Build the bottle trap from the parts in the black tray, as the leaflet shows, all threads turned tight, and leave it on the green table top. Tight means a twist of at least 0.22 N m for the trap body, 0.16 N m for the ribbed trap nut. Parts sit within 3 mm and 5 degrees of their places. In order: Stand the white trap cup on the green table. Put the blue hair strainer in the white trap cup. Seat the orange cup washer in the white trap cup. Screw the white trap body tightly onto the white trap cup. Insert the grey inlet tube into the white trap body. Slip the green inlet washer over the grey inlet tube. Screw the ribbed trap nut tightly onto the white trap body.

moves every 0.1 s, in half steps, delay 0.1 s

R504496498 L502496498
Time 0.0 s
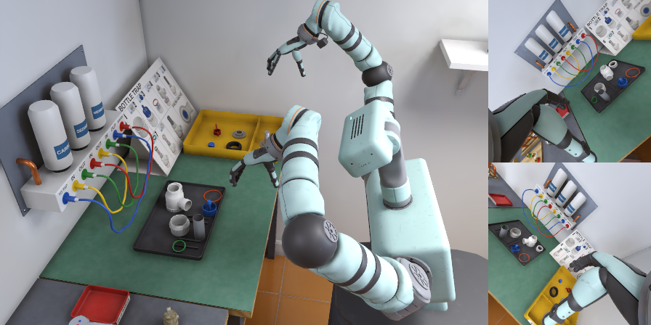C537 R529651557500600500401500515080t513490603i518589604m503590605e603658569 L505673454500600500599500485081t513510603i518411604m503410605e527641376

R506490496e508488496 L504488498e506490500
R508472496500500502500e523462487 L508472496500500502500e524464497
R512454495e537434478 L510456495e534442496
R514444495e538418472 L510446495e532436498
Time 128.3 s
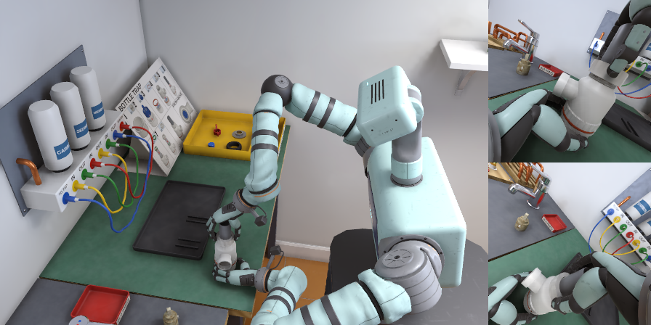C537 R485721455500600499404500527041t513511605i519564605m503565605e521646516 L486747454455532583588500547049t512491605i518430605m503429605e510706366

R502498502502616500500
R504498502500614502500
R504498502500614502500e490528430 Lt504466491
R504498502500614500500
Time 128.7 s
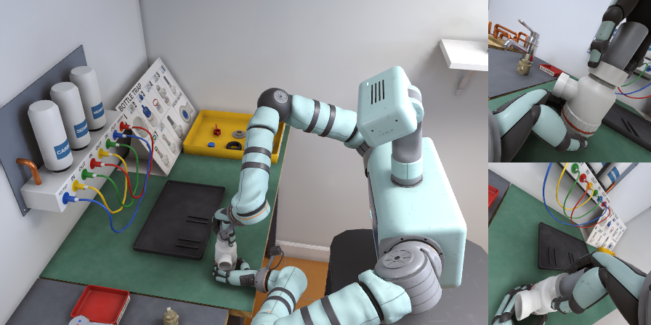C537 R485721456499600500460500592041t512510605i519563605m503564605e518649498 L486747454455532583588500548049t512491605i519430605m503429605e511706366

R504498502500614500500
R506500502500614500500t504532491i498480494m500487496
R506500502500612500500
R504498502498614500500e488552495
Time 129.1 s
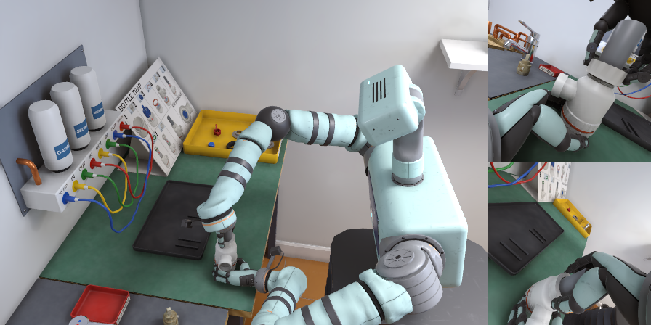C537 R485721456500600501545499589041t513510605i519563605m503564605e517656489 L486747454455531583588500548049t513491605i519430605m503429605e511705366

R504498502498612500500t502531492i498481495m501488497
R504500502498612500500
R504500502500612502500
R506500502500614500500
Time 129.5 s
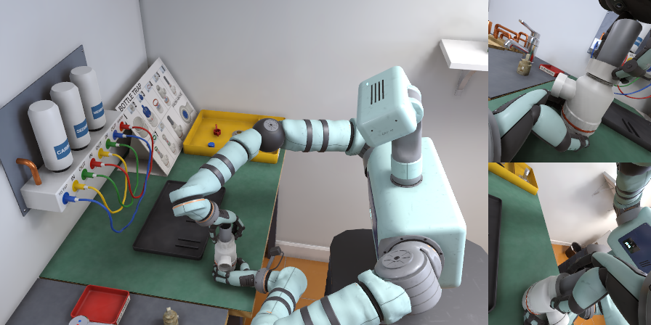C537 R486722455500600501597500523041t514510605i518563605m503564605e514668497 L486747454455531583588500548049t514491605i518430605m503429605e511706365

R504500502498614500500e501588586
R502500502498614502500
R502500502498614502500
R502498500498610502500
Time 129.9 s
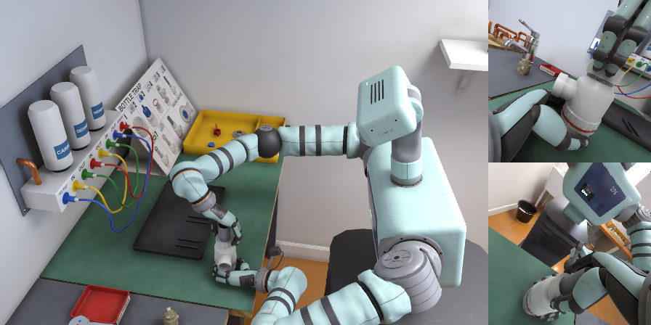C537 R486722455500600501580501440041t514510605i518563605m503564606e516688516 L486747454455532583588500548049t514491605i518430605m503429605e511706365

R500498500498580502500t501530493e528574542
R500498498496546502500
R500498498498522502500
Rt510530493i499482495
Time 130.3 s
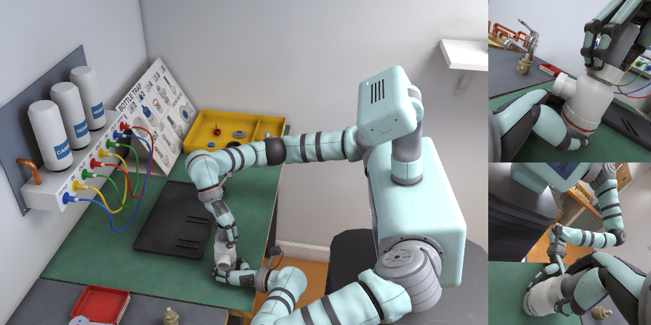C537 R486722455500600501549500413041t506510604i518562605m504565606e521699523 L486747454456532584588500547049t514490605i518429605m503429605e511706365

hold
Rt513530494i499483496
R500498498500502502500 Lt501467491i499523496
R502498498500510502500
R502498500500518502500t512530493
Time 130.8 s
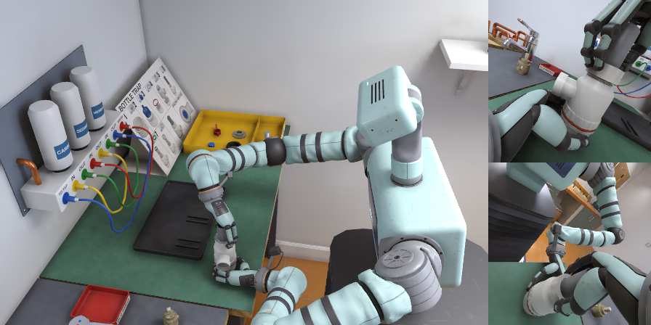C537 R486722455500600501548501412041t508510604i519562605m504565606e521699523 L486747454456532584588500547049t514490605i518429605m503429605e511706365

R500498500500516500500
R500498500
Rt512530493i498484496
Rt513530493
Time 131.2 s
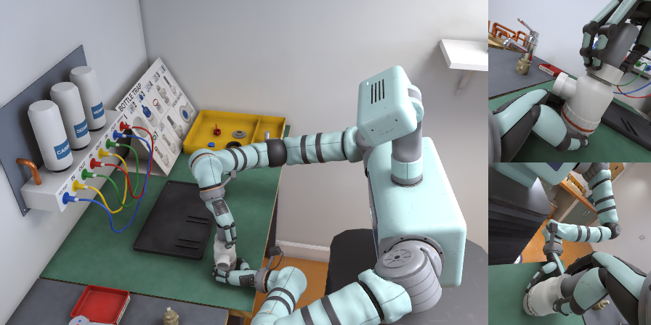C537 R486722455500600501542500409040t509510604i519562605m504565606e522700523 L486747454456532584588500547049t514490604i518429605m503429605e511705365

Rt510523496i498488497m499491498 Lt500475495i500518498m501509499
Rt503508499i499496499m500497499 Lt500491499i500506500m500503500
R502496500t498500500i500501500m500501500 Lt500501500i500499500m500499500
Rt498499500i500501500m500501500 Lt500501500i500499500
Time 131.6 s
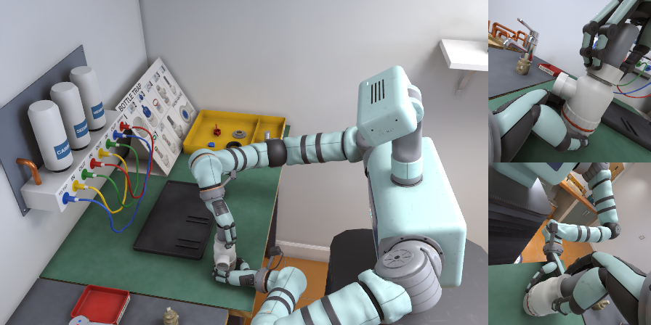C537 R486722455500600501542500409042t510509604i519562605m504565606e522701524 L486747454456532584588500547050t514491604i518428606m503428606e511706365

Rt500498500i500502500m500502500 Lt500502500i500499500m500499500
Rt500498500i500502500m500502500 Lt500502500i500498500m500498500
R502492500t501496500i500507500m500505500 L504496498t500506500i500495500m500494500
R502476500t502493500i500512500m500510500 L511490483t499512499i500488499m500489499
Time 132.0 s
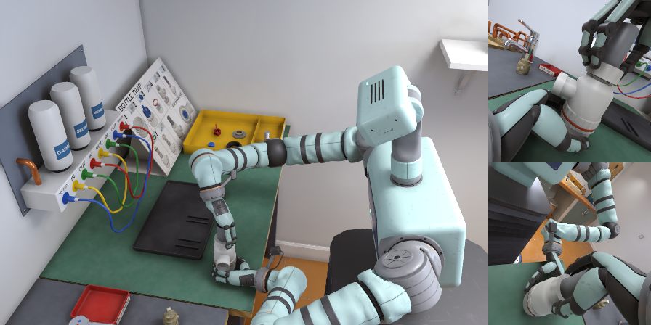C537 R486722455500600501541501409047t509506604i519565605m504568606e522700524 L486747454455532584588500547055t514494604i518426606m503426606e511706365

R502454500t503492500i499513500m500511500 L520484467t499513500i500486499m500486500
R502432500t503496500 L525480453i500491499m500491500
R504420500m499503499 L531478444i500498500m500497500
R504418498 L533478444i500503501m500502500e513480451
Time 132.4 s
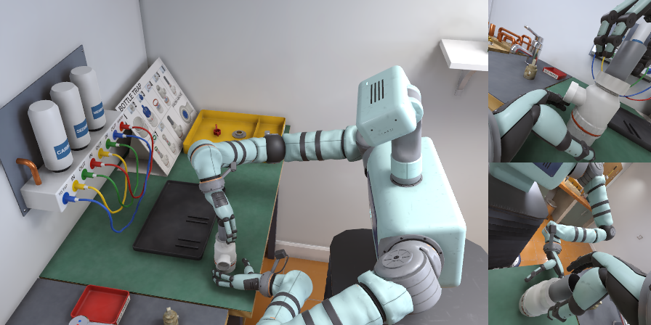C537 R486710455500600501541501409066t512499604i518578606m504579606e519692523 L490744446455532583588500548081t513507604i518412604m503412606e513703356

R502422498 L529478450e512478455
R502442500 L522482465
R502464502 L515488477
R502482502 L507494490
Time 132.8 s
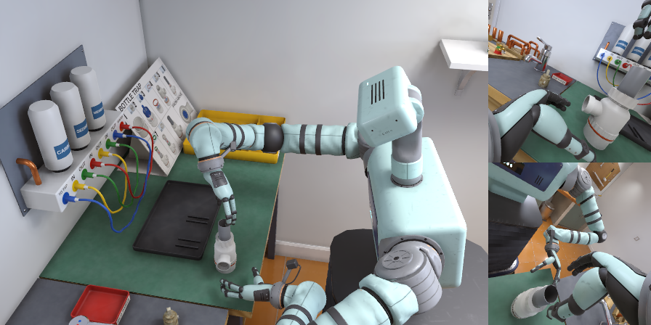C537 R486696455500600501541501409066t512500604i518578605m503578605e517684522 L496741436455532583588500548080t513507604i518415605m503414606e515700348

L504496498
hold
hold
hold
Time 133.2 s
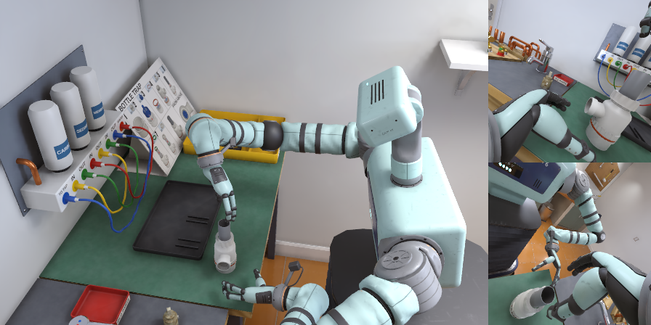C537 R486695455500600501541501409066t512500604i518578605m503578605e517684522 L496740435455532583588500548080t513507604i518415605m503414606e516700348

hold
hold
hold
hold
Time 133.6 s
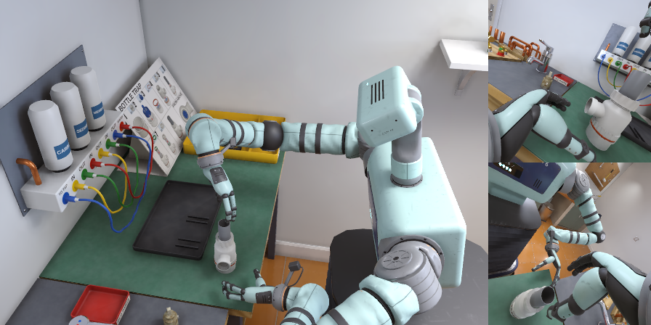C537 R486695455500600501541501409066t512500604i518578605m503578605e517684522 L496740435455532583588500548080t513507604i518415605m503414606e516700348

hold
hold
hold
hold
